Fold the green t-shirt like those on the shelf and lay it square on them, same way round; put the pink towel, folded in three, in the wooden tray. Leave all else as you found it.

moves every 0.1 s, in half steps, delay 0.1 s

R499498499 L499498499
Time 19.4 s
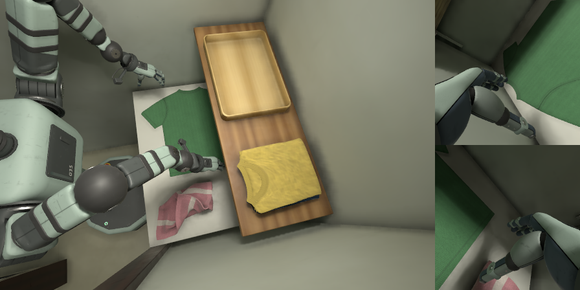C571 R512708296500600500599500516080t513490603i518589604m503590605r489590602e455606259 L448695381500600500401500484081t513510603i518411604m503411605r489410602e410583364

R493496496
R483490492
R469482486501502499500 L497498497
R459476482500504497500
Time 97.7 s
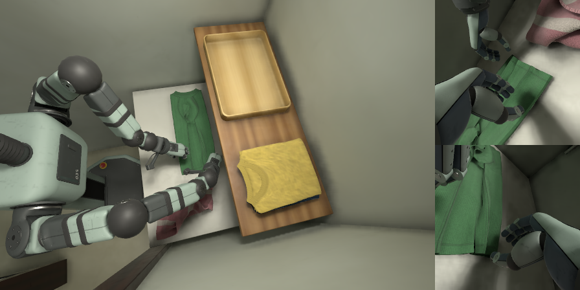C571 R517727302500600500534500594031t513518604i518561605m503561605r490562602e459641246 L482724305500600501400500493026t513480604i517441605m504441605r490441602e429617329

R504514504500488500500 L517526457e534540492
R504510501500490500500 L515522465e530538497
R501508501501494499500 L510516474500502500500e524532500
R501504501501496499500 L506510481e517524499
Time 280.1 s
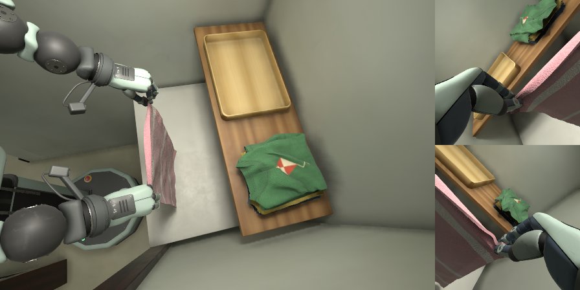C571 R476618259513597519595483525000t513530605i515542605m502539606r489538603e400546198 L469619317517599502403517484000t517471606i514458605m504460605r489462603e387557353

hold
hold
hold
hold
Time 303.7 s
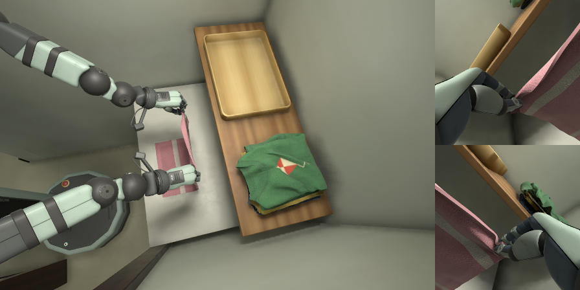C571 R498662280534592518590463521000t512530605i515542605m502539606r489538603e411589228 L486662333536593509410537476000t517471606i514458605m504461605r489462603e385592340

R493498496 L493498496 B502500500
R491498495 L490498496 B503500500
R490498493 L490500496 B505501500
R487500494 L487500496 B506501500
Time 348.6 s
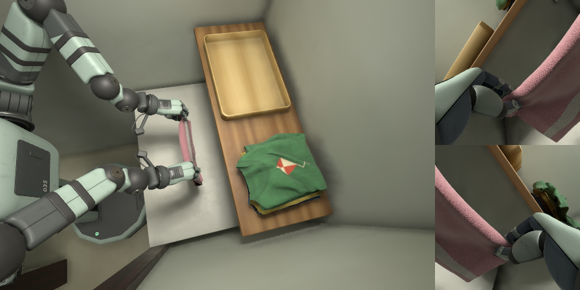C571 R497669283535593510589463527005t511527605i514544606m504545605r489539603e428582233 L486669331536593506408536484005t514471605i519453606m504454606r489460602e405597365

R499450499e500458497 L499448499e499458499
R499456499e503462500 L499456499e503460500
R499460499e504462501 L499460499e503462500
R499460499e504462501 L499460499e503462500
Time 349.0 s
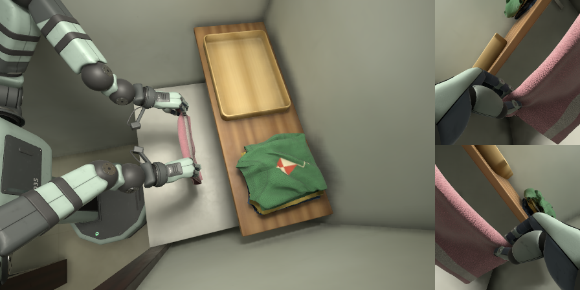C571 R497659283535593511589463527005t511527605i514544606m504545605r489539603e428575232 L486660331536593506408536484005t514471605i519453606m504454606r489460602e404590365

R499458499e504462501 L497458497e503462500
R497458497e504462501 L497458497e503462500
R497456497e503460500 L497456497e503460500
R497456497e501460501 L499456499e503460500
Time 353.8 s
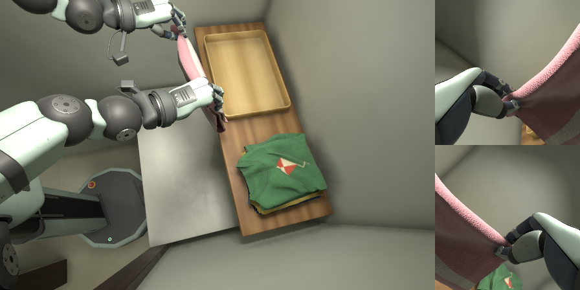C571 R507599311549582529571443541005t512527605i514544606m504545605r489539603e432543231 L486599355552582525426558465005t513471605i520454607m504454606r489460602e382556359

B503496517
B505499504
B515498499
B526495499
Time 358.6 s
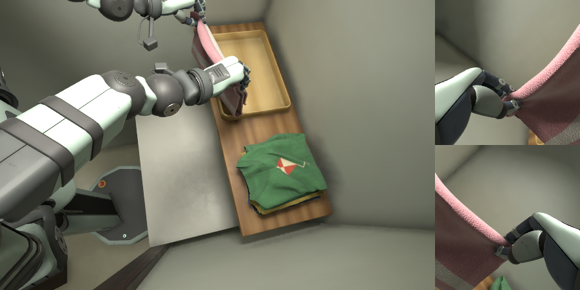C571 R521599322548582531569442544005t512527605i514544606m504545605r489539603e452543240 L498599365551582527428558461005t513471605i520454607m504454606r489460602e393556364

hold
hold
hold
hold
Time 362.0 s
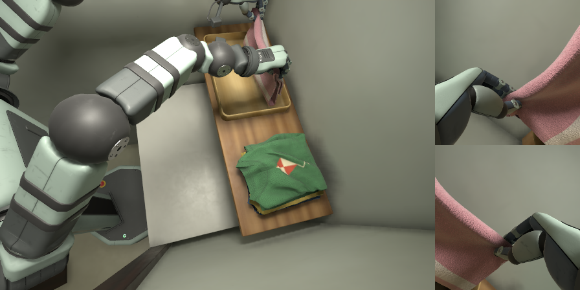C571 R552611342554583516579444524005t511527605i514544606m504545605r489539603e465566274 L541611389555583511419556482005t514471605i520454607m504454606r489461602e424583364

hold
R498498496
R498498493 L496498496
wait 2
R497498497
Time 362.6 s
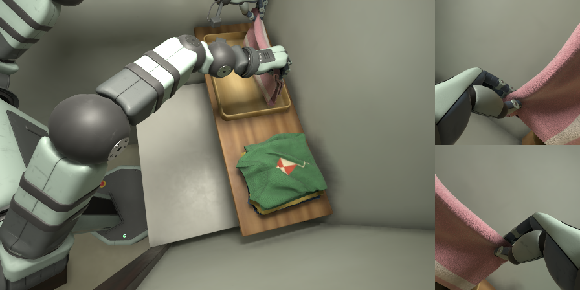C571 R552611341554583517579443524005t511527605i514544606m504545605r489539603e465566273 L541611389555583511419556482005t514471605i520454607m504454606r489461602e424583364

hold
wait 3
R500496497 L498496496501500501500
R503492497499500501500 L500492497
R504488498 L504488498
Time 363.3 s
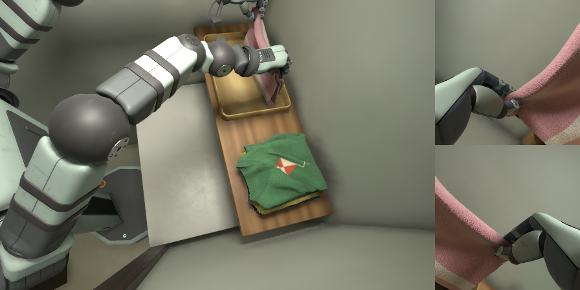C571 R552610342554583516579444524005t511527605i514544606m504545605r489539603e465566273 L541610389555583512419556483005t514471605i520454607m504454606r489461602e425583363

R506486500 L506486500
R508486500500500503500 L506486500500502503500
R507486498 L506488500
R505488497 L503488497
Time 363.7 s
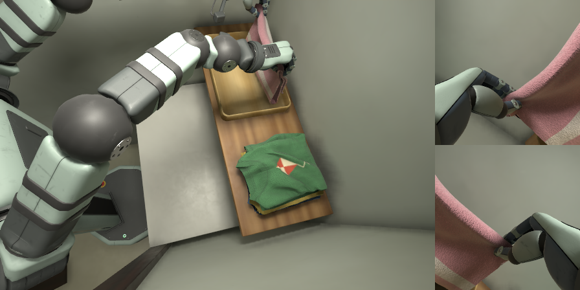C571 R554607342552584516580445525005t511527605i514544606m504545605r489539603e465567274 L543608390553584511418555483005t514471605i520454607m504454606r489461602e429586359

R503492497 L498490496
R500494497 L496494496
hold
R497498497
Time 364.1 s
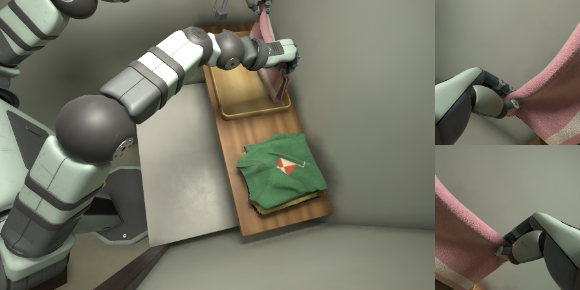C571 R555606342552584516580445525005t511527605i514544606m504545605r489539603e466568274 L544606390554584511418555483005t514471605i520454607m504454606r489461602e430586358

hold
hold
hold
hold
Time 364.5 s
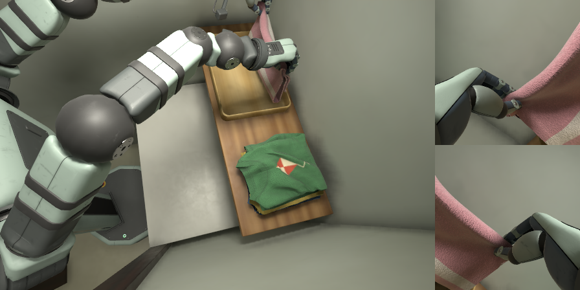C571 R555607342552584516580445525005t511527605i514544606m504545605r489539603e466568274 L544606390554584511418555483005t514471605i520454607m504454606r489461602e430586358

L493500496
hold
hold
hold
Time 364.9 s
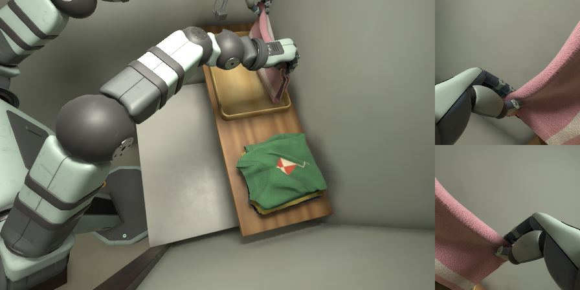C571 R555606342552584516580445525005t511527605i514544606m504545605r489539603e466568274 L544607390554584511418555483005t514471605i520454607m504454606r489461602e429586358

B501500500
B507498500
B515495500
B519493500
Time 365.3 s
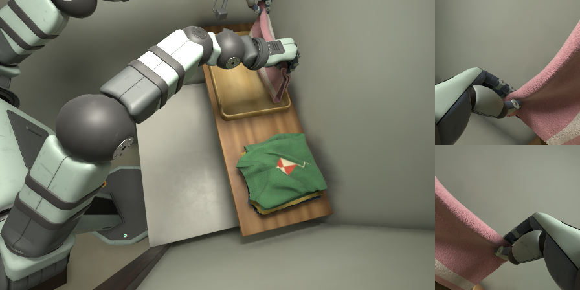C571 R556606343553583516580445525005t511527605i514544606m504545605r489539603e469568275 L545606390554583511418555483005t514471605i520454607m504454606r489461602e433586359

L508506497500500503500 B516495499
hold
R490492493500500500500
hold
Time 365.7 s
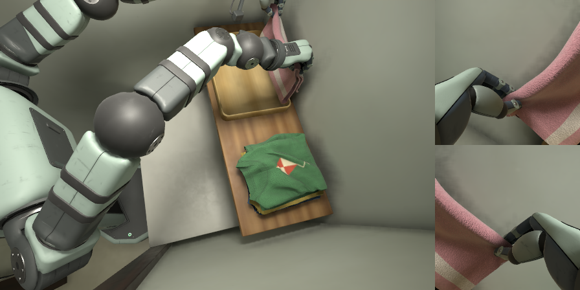C571 R565608344551584516581446525005t511527605i514544606m504545605r489539603e473567275 L554608391552585511417553483005t514471605i520454607m504454606r489461602e437586360

hold
hold
hold
hold
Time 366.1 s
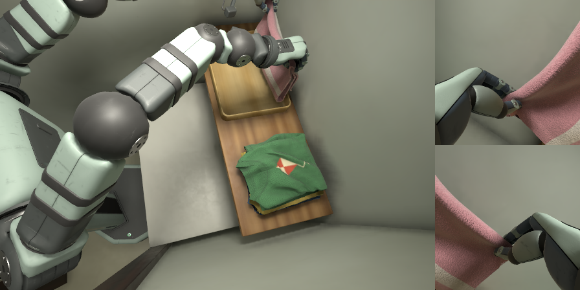C571 R561606344552584516580446525005t511527605i514544606m504545605r489539603e473568276 L550606391553584511418554483005t514471605i520454607m504454606r489461602e437587359

L500502497
R491494495
hold
R494496495 L490498493
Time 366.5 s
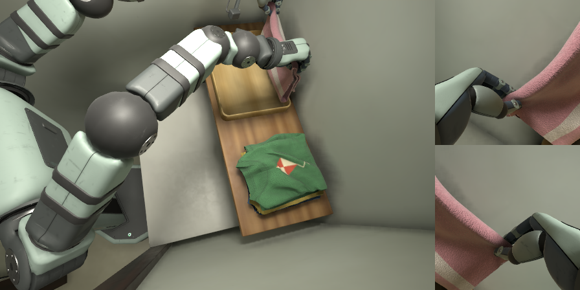C571 R562606344552584516580446525005t511527605i514544606m504545605r489539603e473567276 L551606391553584511418554483005t514471605i520454607m504454606r489461602e437586360

L496502496
hold
hold
hold
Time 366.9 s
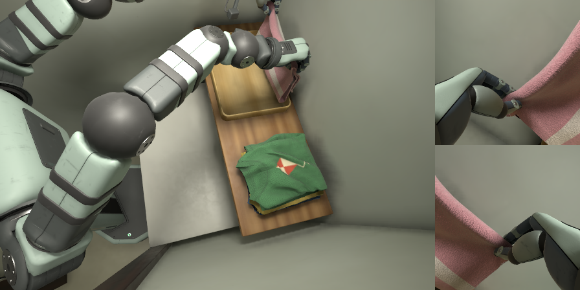C571 R563607344552584516580446525005t511527605i514544606m504545605r489539603e473568276 L551607391553584511417554483005t514471605i520454607m504454606r489461602e437587359

hold
hold
hold
hold
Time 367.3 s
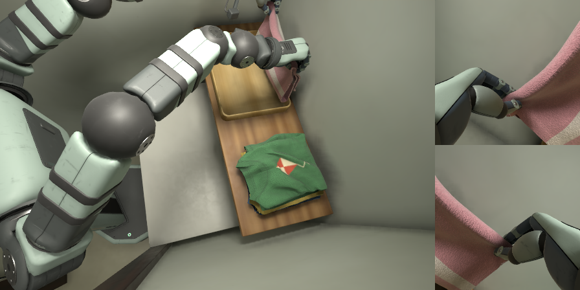C571 R562606344552584516580446525005t511527605i514544606m504545605r489539603e473568276 L551607391553584511418554483005t514471605i520454607m504454606r489461602e437586360

hold
hold
hold
hold
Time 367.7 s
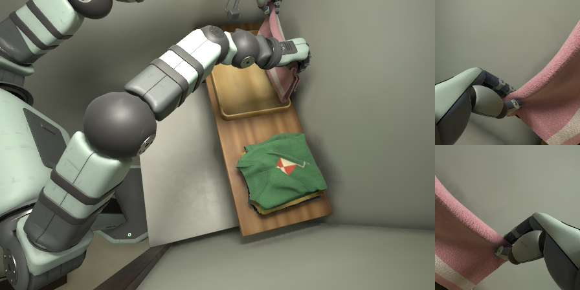C571 R562607344552584516580446525005t511527605i514544606m504545605r489539603e473568276 L551607391553584511417554483005t514471605i520454607m504454606r489461602e437586359

hold
hold
hold
hold
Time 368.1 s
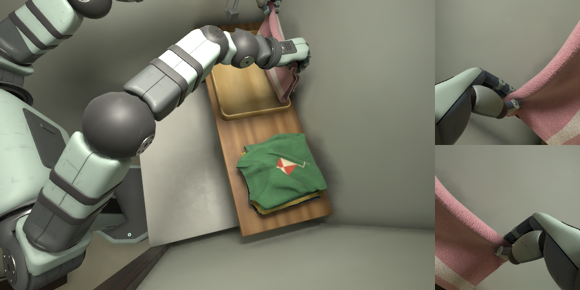C571 R562607344552584516580446525005t511527605i514544606m504545605r489539603e473568276 L551607391553584511418554483005t514471605i520454607m504454606r489461602e437586360

hold
hold
hold
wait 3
R497504497 L494504495
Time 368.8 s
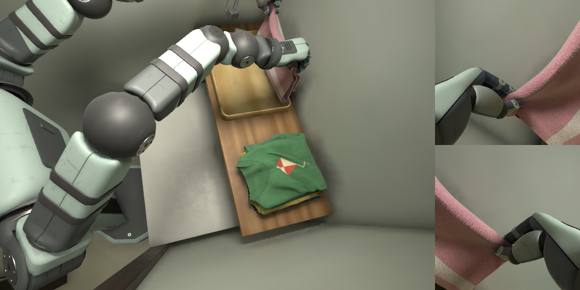C571 R562607344552584516580446525005t511527605i514544606m504545605r489539603e473568276 L551607391553584511418554483005t514471605i520454607m504454606r489461602e437586359

R496512496 L493512496
R493520496500500503500 L491518498499498501500
R490522496 L489522498
R481522494499500504500 L480522493499500504500
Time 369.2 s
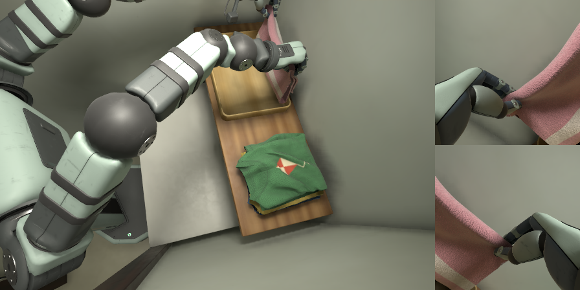C571 R561610344551585516581447525005t511527605i514544606m504545605r489539603e473568276 L551610391552585511417553482005t514471605i520454607m504454606r489461602e436586361

R471518490499500504500 L467518489499500504500
R462514488499500504500 L460514488499500504500
R460512488497500506500 L457512488500500506500
R462512488497500506500 L460512488499500507500
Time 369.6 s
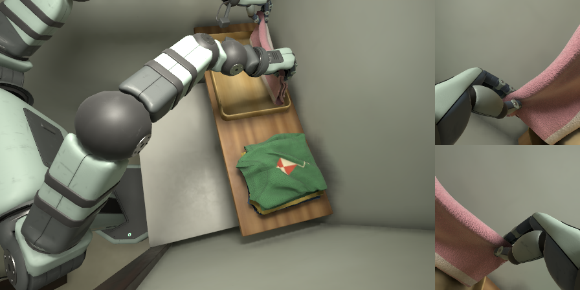C571 R554614342548587515583450526005t511527605i514544606m504545605r489539603e471565274 L543615389549587511415550482005t514472605i520454607m504454606r489461602e428580367

R465516488499500507500 L462514488498500509500
R468518488498500509500 L467518489498500509500
R467518489498500509500 L467520489499500507500
R467518489498502509500 L467518489499500507500
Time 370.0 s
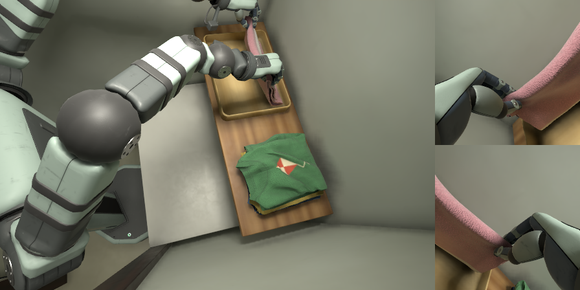C571 R548618341543589513585455526005t511527605i514544606m504545605r489539603e470563273 L537618388544589509413545481005t514472605i520454607m504454606r489461602e424577369

R465520488498502509500 L465518488498500509500
R465522491498500509500 L465520491496500510500
R468522490496500510500 L468522490498500511500
R471524490496500510500 L471522490498500511500
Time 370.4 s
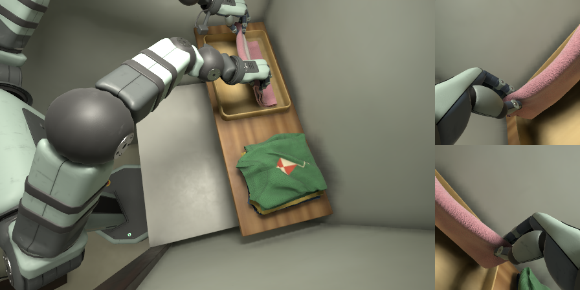C571 R540624339536592511589462527005t511527605i514544606m504545605r489539603e468560272 L529624386537592508410538480005t514472605i520454606m504455606r489461602e418574372

R472524489496500510500 L471524490498500511500
R472526489498500511500 L471526490498502511500
R474526490496500513500 L472528489498502511500m500508497
R474528490496500513500 L474528490498500511500e500508506
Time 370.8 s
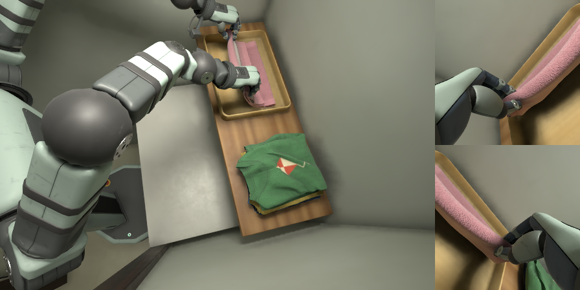C571 R534630338529595509591470528005t511527605i514544606m504545605r489539603e468560271 L523630385530595506407530480005t514472605i520455606m504455605r489461602e416574373

R475530491496500513500 L475528491498500514500e503510505
R480532493496500513500 L480530493498500514500t501476491e507508501
R483532492496500513500 L483532492496500513500
R487530494496500510500 L485532492498500511500i497514494
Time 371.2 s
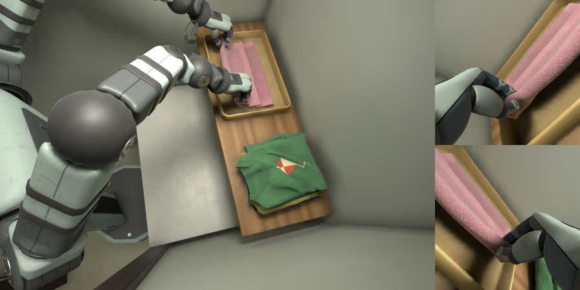C571 R529636337520598506593479528005t511527605i514544606m504545605r489539603e469561271 L518636384521598504404522480005t514473605i520455606m503456606r489461602e416574374

R488526495498500509500 L490526493499500510500
R493520496498500509500 L493518496499500507500i496514494
R496512496 L494512497499500504500
R498506496 L497506497500500503500
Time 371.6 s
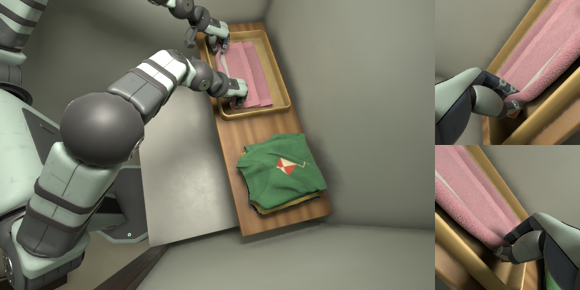C571 R528641336514599504595485529005t511526605i514543606m504545605r489539603e471562272 L516641383515599503403515480005t514474606i523457606m503456606r489461602e417576374

L497502497t501474490i494512495
Lm501507497
hold
Li497514494
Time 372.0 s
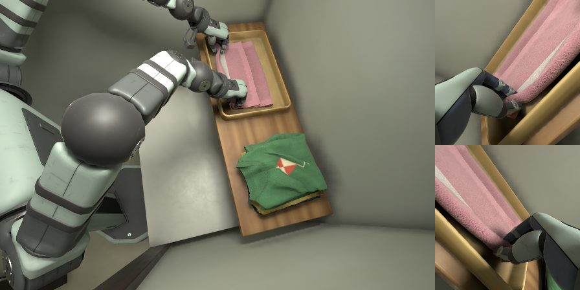C571 R527642336514599504595485529005t511526605i514543606m504545605r489539603e471563272 L516642383514599503403515480005t513473605i518456606m503456606r489461602e418576374

hold
L500500497i498515494
R500500497 L500502497
R500502497 L503502497
R503504497499500501500 L504504498t502473490m500508496
R504506498 L506506500499500501500i497514494
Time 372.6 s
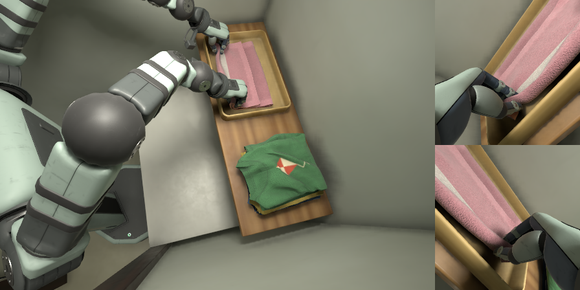C571 R527642336514599504595486529005t511526605i514543606m504545605r489539603e471563272 L517642383514599503403515480005t513474606i519457606m504457606r489461602e418576374

R507506498 L508506500
R508504500501500501500 L510504501
R510504501 L510504501
R510504498 L510506501
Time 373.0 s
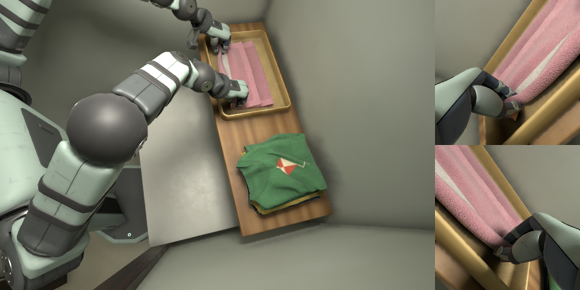C571 R529643337513599504595486529005t511526605i514543606m504545605r489539602e472565273 L518643384514599502403514480004t512474606i518457606m502457605r489461602e420578373

R510504498 L508506500
R508502500 L506506500
R500500497 L500500497
L497502497
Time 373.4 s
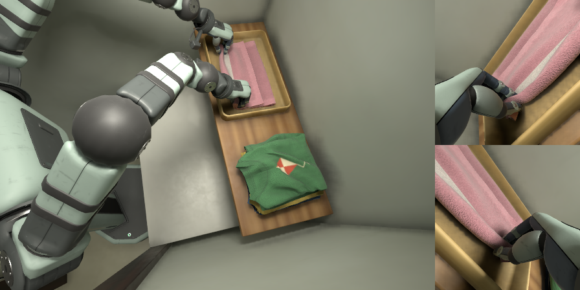C571 R530644337513599504595486529005t511526605i514543606m504545605r489539602e473565273 L520643384514599502403514480004t512474606i518457606m502457605r489461602e421578372

L499504499
hold
hold
hold
hold
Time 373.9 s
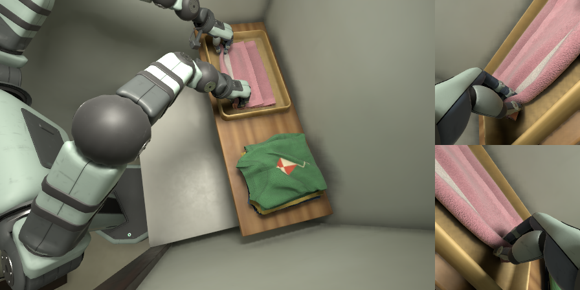C571 R530643337513599504595486529005t512526605i514543606m504545605r489539602e473565273 L520643384514599502403514480004t512474606i518456606m502457605r489461602e421578372

R498498496t503518494i503492497m500501499r499506501 L499502499t502481494i500507497m501501499r499494502
R498496496t501500499i503508501m500513501r499515501 L497500497t501500498i501488501m500488500r499485502
R497496497t501486500i502521501m500520501r499524500 L497498497t501514499i500479500m500478501r499475501
R497496497t500484499i501526499m500518500r499524499 L497498497t500518499i499477499m501480500r500479499
R497496497t501483499i501524497m500515500r501516499 L497496497t500517499i499478497m502482499r501487499
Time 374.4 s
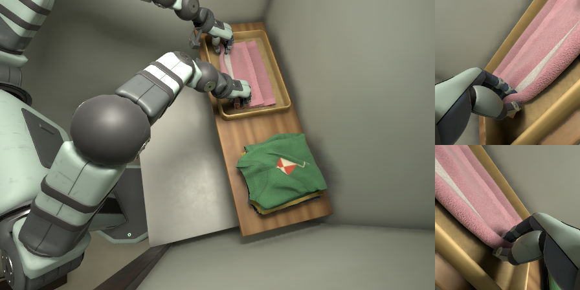C571 R530643337513599504595486529023t512520605i517553608m504558606r488556603e472564273 L519643384514599502403514480023t513479605i518444606m502443606r488444604e421578372

R496496496t500492499i501516496m500508500r502509499 L496496496t500508499i499484497m502485498r501491499
Ri500504499m500504500 L496496496t500502500i499494499m502488498
R496496496t500501500i500499501 L496494496i500502501m500496500
R496496496i500497501 L496494496m499503501
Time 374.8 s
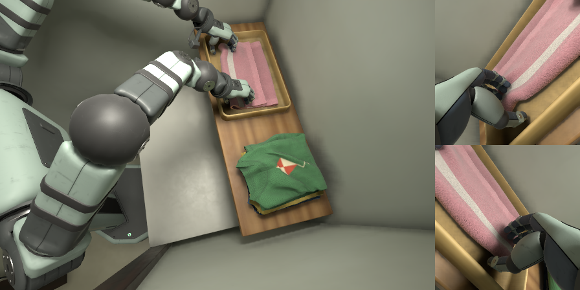C571 R529643337513599504595487529048t513509604i518572604m504569605r490569602e472564272 L519643384513599502403514480052t513491604i517426604m505426604r489432602e420577373

R496494496 L496494496i501504501m499506501
R496492496 L496494496
R496490496i500499500 L496490496
R497488497 L496488496
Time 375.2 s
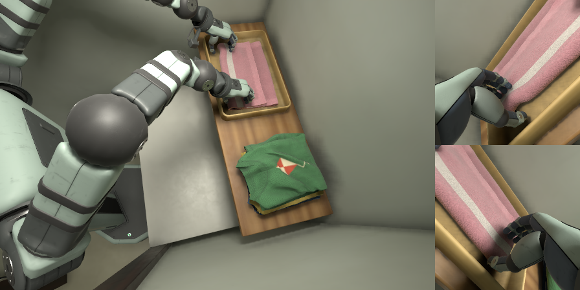C571 R529641336513599504595487529046t513510604i518569605m504569605r490569602e471563272 L518642384514599502403514480047t512490605i518431605m504431605r489431602e419576373

R497484497 L496482496
R496478496 L496476496
R496470496 L496470496
R494464495 L496464496
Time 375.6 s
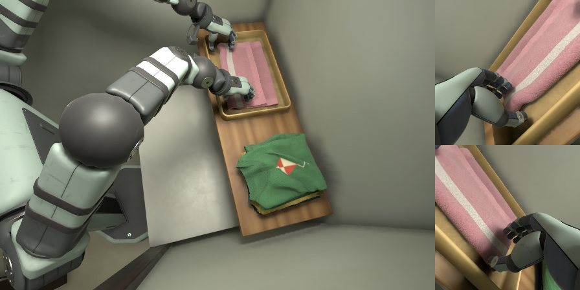C571 R528638336513599504595486529046t513510604i518569605m504569605r490569602e471562271 L518638384513599502403514479046t512490605i518431605m504431605r489431602e419575372

R491460495 L493460496
R491460495 L491460495
R494474495 L491474495
hold
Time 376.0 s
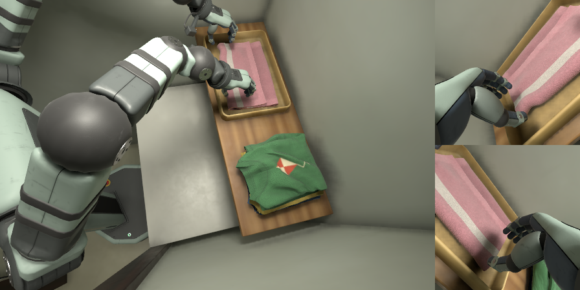C571 R527629336513599504595486529046t513510604i518568605m504569605r490569602e467558269 L516630383514599502403514479046t512490605i518431605m504431605r489431602e416570371

L500500497
hold
hold
hold
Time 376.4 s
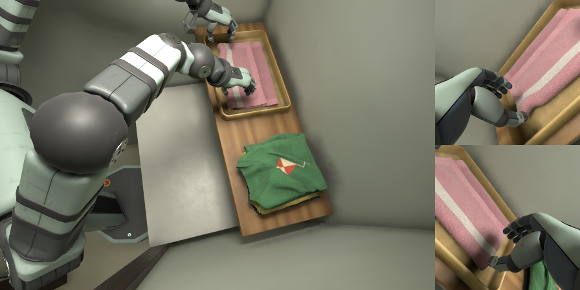C571 R527629336513599504595487529046t513510604i518568605m504569605r490569602e467558269 L516630383514599502403514479046t512490605i518431605m504431605r489431602e416570371

hold
L500496497
hold
hold
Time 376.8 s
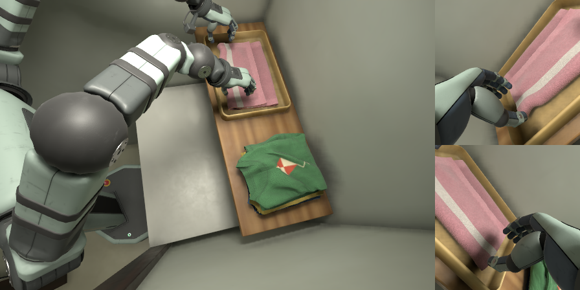C571 R527629336513599504595486529046t513510604i518568605m504569605r490569602e467558269 L516629383514599502403514479046t512490605i518431605m504431605r489431602e416570371

hold
hold
R495494493 L495494493501498499500
R494488489500500497500 L491488489
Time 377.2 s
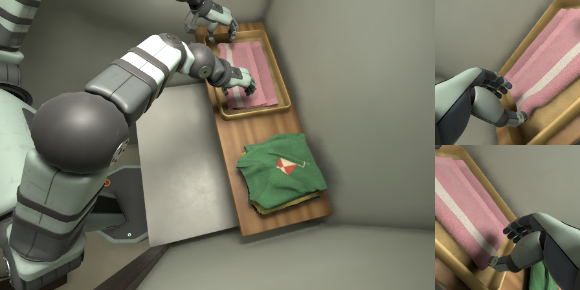C571 R527629336513599504595487529046t513510604i518568605m504569605r490569602e467557268 L517629383514599502403514479046t512490605i518431605m504431605r489431602e416570370

R492482482503498494500 L488482484501498496500
R489476479503498494500 L487476478503496494500
R487472475501498493500 L486470474502496491500
R487470472502496491500 L484468473502496491500
